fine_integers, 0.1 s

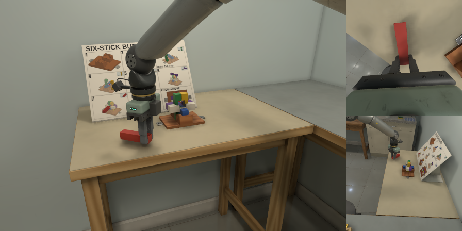R 671 124 28, 0 0 -100, 50 -87 0, 23. Camera 130 430 335, 75 -56 -37, -61 -79 -3
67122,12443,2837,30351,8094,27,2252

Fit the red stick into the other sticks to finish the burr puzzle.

65590,9728,5637,30866,5822,26,1280
